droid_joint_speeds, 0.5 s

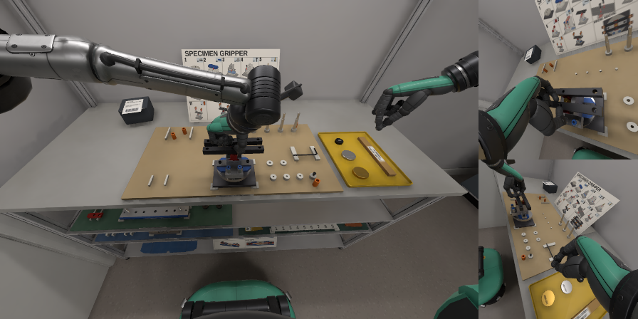R joints 126 79 -113 81 133 -79 -39, 475 -398 204, -24 24 -94, 71 70 0, 0, tips 10 47 123, 22 47 123, 6 44 68, -10 41 60, -22 40 54. L joints 117 15 -104 108 74 -98 125, 461 -5 152, 1 0 -100, -82 -57 -1, 5, tips 18 -32 106, 18 -61 108, 6 -43 74, -10 -40 66, -21 -39 60. Torso joints 228. Base. Head -3 40. Camera 146 -5 457, 67 -4 -74, -5 -100 1

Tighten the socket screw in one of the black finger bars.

[0.02, 0.00, -0.03, 0.00, 0.01, 0.01, 0.00, 1.00, 0.000, 0.000, 0.000, 0.000, 0.000, 0.000, 0.000, 0.000, 0.000, 0.000, 0.000, 0.000, 0.000, 0.000, 0.000, 0.02, -0.23, -0.06, -0.35, 0.37, -0.23, 0.54, 1.00, -0.001, -0.010, 0.000, 0.001, 0.013, 0.000, 0.000, 0.000, 0.000, 0.000, 0.000, 0.000, 0.000, 0.000, 0.000, 0.001, 0.000, 0.000, 0.000, 0.00, 0.00]
